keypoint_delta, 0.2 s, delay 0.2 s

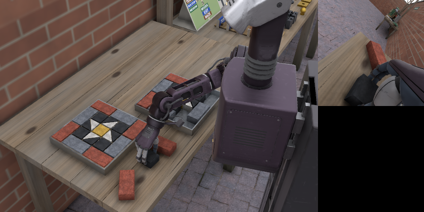R -35 972 861, 0 100 0, -62 0 -78, 48, tips 13 8 105, 20 68 105, 5 69 105, -8 34 55, -18 33 50. Base. Camera 1002, 0 65 76, 100 0 0

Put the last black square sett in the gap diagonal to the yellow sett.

R500494500490500487511500513t501517498i499489499m500491498r500500496l502500497
